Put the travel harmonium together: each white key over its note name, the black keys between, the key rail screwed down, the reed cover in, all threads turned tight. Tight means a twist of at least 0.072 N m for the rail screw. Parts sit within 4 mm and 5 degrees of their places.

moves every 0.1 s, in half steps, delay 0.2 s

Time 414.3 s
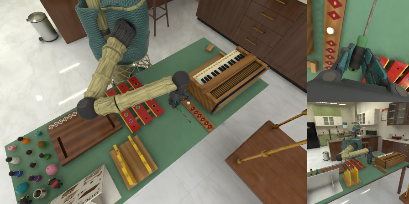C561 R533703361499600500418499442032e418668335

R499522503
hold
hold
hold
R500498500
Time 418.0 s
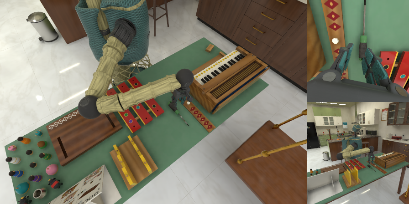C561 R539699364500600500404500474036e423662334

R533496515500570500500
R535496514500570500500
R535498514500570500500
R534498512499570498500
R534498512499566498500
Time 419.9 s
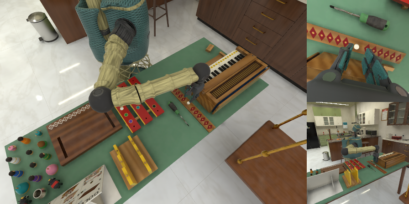C561 R557697371500600500441500581036e443643333

R504566495500502500500
R502562496
R500550500
R499534503
R501516502499500498500
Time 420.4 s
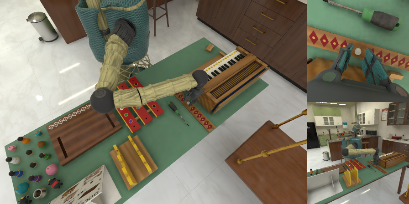C561 R558710370499600500441499581036e444645333

hold
R498498501
R498498501500500500464
hold
hold
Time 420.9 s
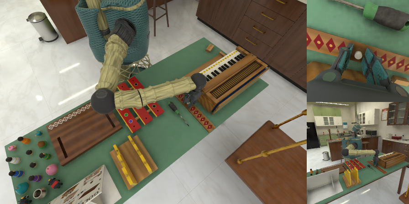C561 R558714370500600500441500581036e444646333

hold
hold
hold
R501484502
R501468502
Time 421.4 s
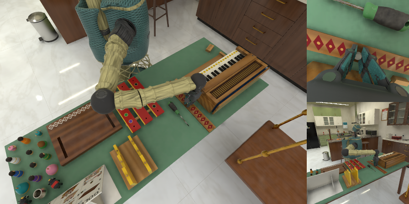C561 R558714370500600500441500581016e444646333

R501460502
R499458503
R500452500
R501446502
R501444502e500496500
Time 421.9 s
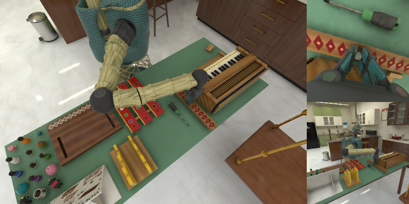C561 R558706370500600500441500581016e444645333

R501442502
R501444502
R503444501
R502444503
R505444504
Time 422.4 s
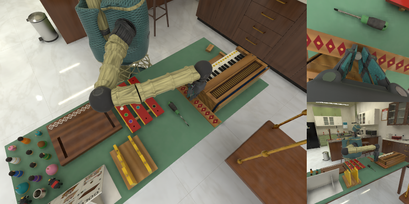C561 R559690370500600500441500581016e444643333

R516450507500498500500
R526456512500494500500
R532458513500492500500
R533458515500492500500
R539470518499482498500
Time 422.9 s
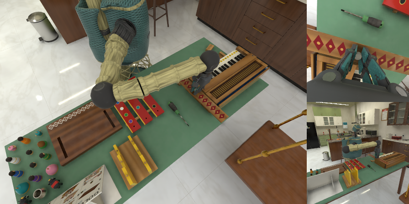C561 R563677372500600500439500579016e448636335

R546486521499470498500
R552494522500466500500
R552494522500466500500
R550492523499466498500
R549494521499466498500
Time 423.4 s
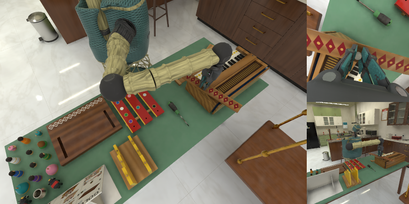C561 R575672377499600500422499563016e460626338

R550496520501466497500
R552498522502466499500e551492513
R550498523500466500500e552490515
R552498522499466498500
R552496522499466498500
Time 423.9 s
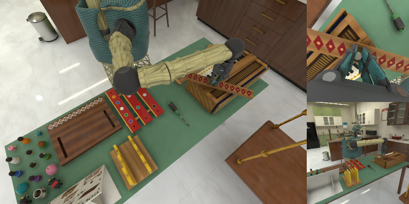C561 R589671382499600500406499534016e474620342

R550496523500466500500
R550496523500466500500
R550496520499466498500
R550496520501466497500
R550496523501466497500
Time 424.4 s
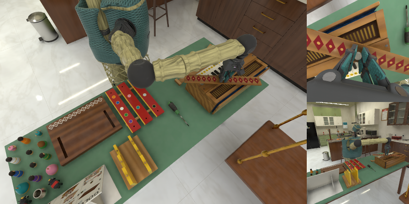C561 R603671388499600500400499501016e488617348

R550498523499466498500
R550496523500466500500
R552498522500466500500
R550498520499468498500
R546498521499472498500e543508523
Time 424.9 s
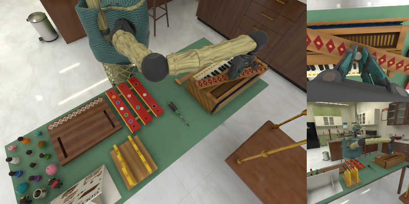C561 R617670394499600500405499468016e502615354

R543498520499474498500
R541502517500476500500
R539502518500478500500
R527504514499486498500
R515508509
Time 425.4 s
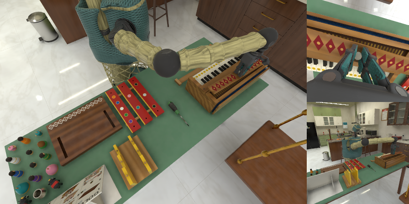C561 R630671399499600500417499444016e514616361

R510510505
R510510505
R508506505
hold
hold
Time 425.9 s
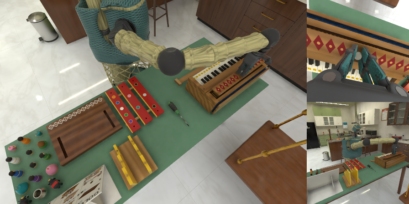C561 R634674401500600499419500441016e519617364

hold
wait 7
R500498500501500502500
R498502501504500502500
R498508501505500504500
R497510499505500504500
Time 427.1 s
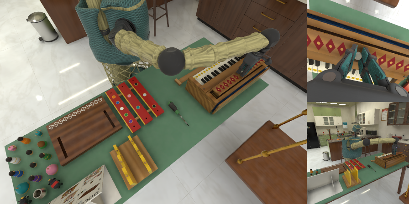C561 R634673401500600500419500441016e519617365

R497510499505500504500
R497510499504500507500
R497508499504500507500
R500508500505500504500
R498508501504500502500
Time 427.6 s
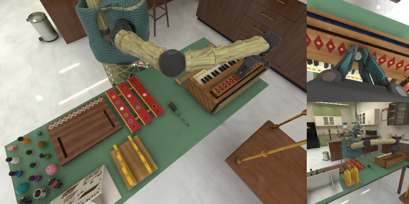C561 R634676401495600505419499441016e520620364

R498510501
R500510500501500502500
R500510500
R500508500
R501506502
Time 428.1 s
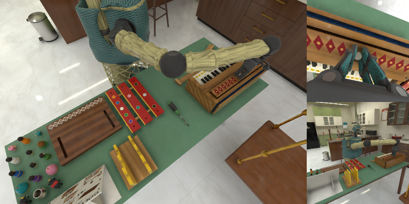C561 R634679400492599507420498441016e521621364

R506502501
R509500499
R509500499499500498500
R503502501494500494500
R501504502489500490500
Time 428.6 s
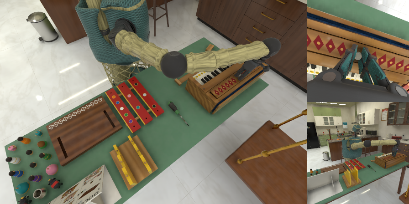C561 R635681400492599508419498441016e522622365

R500506500489500490500
R500508500493500493500
R497510499
R497510499499500498500
R498506501
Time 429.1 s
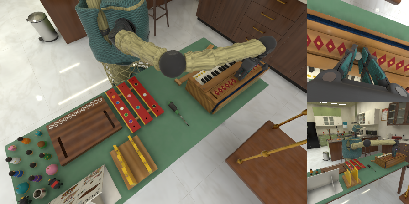C561 R635682401499600501419499441016e520621364

R499502503
hold
hold
R499502503500500500514
hold
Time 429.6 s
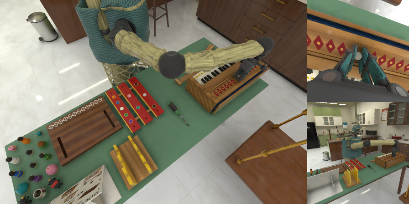C561 R634684401500600500419500441016e520621363

hold
hold
R500486500
R500460500
R499430503
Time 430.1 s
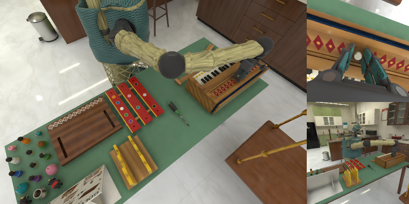C561 R634684401500600500419500441030e520621363

R499406503
R501400502500500500530
R500408500e502470515
R500424500e503478512
R501444502
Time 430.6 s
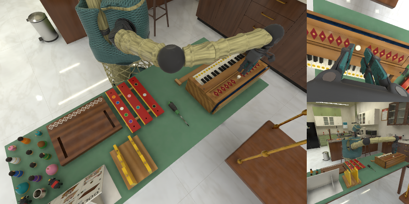C561 R634665401500600500419500441031e519613366

R501464502
R501484502
R500496500
hold
hold
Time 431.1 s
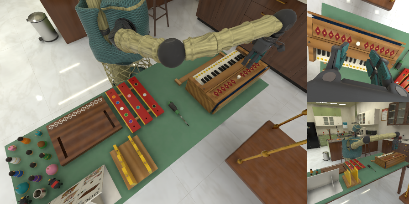C561 R634652401500600500419500441060e519609368

hold
hold
hold
hold
hold
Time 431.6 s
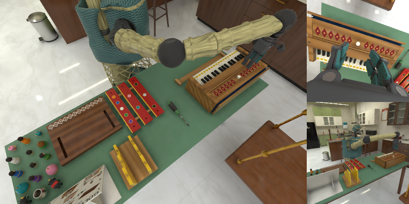C561 R634652401500600500419500441060e519609368

hold
hold
hold
hold
hold
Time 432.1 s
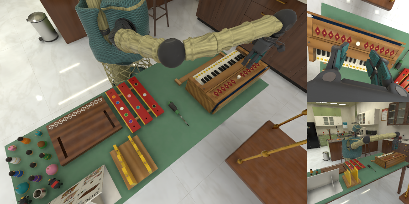C561 R634652401500600500419500441060e519609368

done
